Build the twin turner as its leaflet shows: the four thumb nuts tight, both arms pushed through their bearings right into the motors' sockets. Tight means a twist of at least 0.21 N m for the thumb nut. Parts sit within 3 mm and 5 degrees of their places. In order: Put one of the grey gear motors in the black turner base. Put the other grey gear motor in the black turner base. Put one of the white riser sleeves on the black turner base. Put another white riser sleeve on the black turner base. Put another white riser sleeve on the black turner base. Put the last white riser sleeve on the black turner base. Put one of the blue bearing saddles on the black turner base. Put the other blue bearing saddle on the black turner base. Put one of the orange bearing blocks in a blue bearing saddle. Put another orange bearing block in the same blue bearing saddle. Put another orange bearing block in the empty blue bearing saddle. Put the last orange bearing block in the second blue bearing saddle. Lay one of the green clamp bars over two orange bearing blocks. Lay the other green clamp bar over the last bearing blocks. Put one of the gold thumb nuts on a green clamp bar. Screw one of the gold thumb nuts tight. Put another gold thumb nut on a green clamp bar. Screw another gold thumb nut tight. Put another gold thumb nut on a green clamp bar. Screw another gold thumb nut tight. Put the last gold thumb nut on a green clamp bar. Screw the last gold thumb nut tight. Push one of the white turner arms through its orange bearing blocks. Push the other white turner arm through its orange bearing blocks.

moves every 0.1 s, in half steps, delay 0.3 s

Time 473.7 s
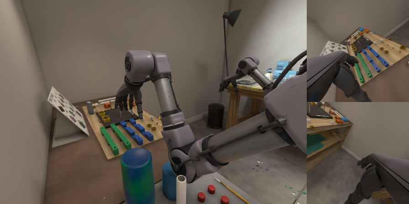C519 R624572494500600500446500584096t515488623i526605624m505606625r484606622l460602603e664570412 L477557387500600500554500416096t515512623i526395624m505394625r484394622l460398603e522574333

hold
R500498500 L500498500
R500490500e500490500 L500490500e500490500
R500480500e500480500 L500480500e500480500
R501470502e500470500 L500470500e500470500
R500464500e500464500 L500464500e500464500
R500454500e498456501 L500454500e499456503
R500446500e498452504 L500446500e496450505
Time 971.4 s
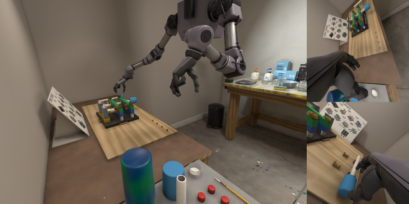C519 R409592611487599492417484447062t515508624i524585626m505586626r489540566l473538559e505507625 L534543402517592466587470461065t515493625i524414625m505413625r489460566l473463560e603526447

R498542497t500506500i500495500m500495500
R498538497500502500500t500509500i499492500m500491500
R497530499t500510500i499490500m500493500
R500522500t500499500i500495500m500498500
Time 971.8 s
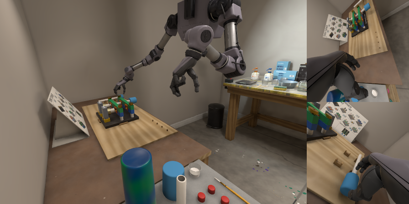C519 R409596611487599491417484447062t515508624i524585626m505585626r489540566l473538559e502509621 L534543402517592466587470461065t515493625i524414625m505413625r489460566l473463560e603526447

R500514500t501512499m500495499r500500499l500500499
Rt502525495i499490498m500489497r500500497l500500497
Rt503536491i499485497m500485495
Rm500485496r500500497l500500498
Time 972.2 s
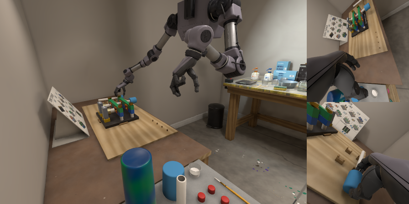C519 R408602610486599491416484447052t515512625i523579626m505580626r489540566l473538559e497509614 L534543402517592466587470461065t515493625i524414625m505413625r489460566l473463560e603526447

Rt503535491i499483497m500483496r500500497l500500498
Rt503534491l500500498
R502498499r500500497l500500498
R505476497
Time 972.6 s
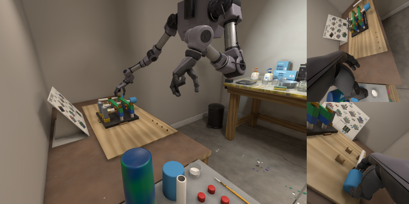C519 R408602611486599492416484447049t515515624i523579625m505579625r489540562l473538556e496509613 L534543402517592466587470461065t515493625i524414625m505413625r489460566l473463560e603526447

R510452493r500501497l500501498
R534444479
R559450459500500500500
R580456447499500498500t504533492r500501498l500501498
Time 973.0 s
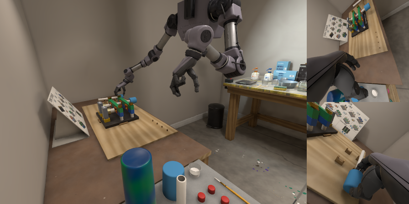C519 R409599610487599492416484447049t514515624i523579625m505579625r489540559l473538554e499510616 L534543402517592466587470461065t515493625i524414625m505413625r489460566l473463560e603526447

R581460445499500498500
R579460446
R582460443499498498500t503532492i499484497m500484495r500501500l500501499
R580462447
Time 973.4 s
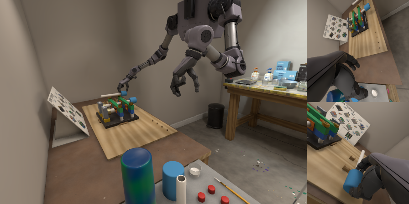C519 R422589602488599493416486447049t514515624i523579625m505579625r488542556l473539552e516508631 L534543402517593466587470461065t515493625i524414625m505413625r489460566l473463560e603526447

R579460448499500498500t503531493m500484496r500501500
R581462449i499485497
R580462447501500497500
R579464448m500485496
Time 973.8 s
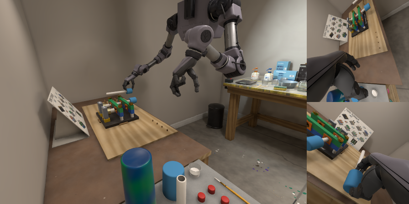C519 R438581591489599493416487447049t515515624i523579625m505579625r488543556l472540550e529504640 L534543402517593466587470461065t515493625i524414625m505413625r489460566l473463560e603526447

R574464452
R567468459
R554474465
R538482474
